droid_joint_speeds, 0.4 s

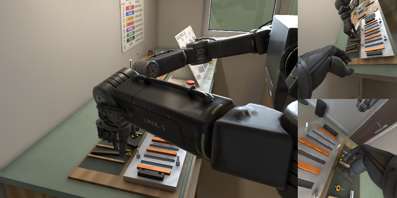R joints 71 20 -83 87 83 -54 -17, 506 66 76, -1 0 -100, 18 98 0, 19, tips 12 24 104, 20 55 105, 5 55 105, -9 34 52, -19 33 47. L joints 109 82 -112 113 109 -53 -31, 453 303 173, 0 0 -100, -57 82 0, 19, tips 13 -24 104, 20 -55 105, 6 -55 105, -8 -33 55, -18 -33 50. Torso joints 747. Base. Camera 248 750 514, 27 -87 -41, -96 -30 0

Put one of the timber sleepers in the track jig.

[-0.09, -0.08, 0.01, -0.30, 0.00, 0.08, -0.15, 0.75, 0.002, -0.002, 0.002, 0.000, 0.000, 0.000, 0.000, 0.002, 0.000, 0.000, 0.000, 0.005, 0.000, 0.000, 0.002, 0.00, 0.00, 0.00, 0.00, 0.00, 0.00, 0.00, 0.77, 0.000, 0.000, 0.000, 0.000, 0.000, 0.000, 0.000, 0.000, 0.000, 0.000, 0.000, 0.000, 0.000, 0.000, 0.000, 0.000, 0.000, 0.000, 0.000]
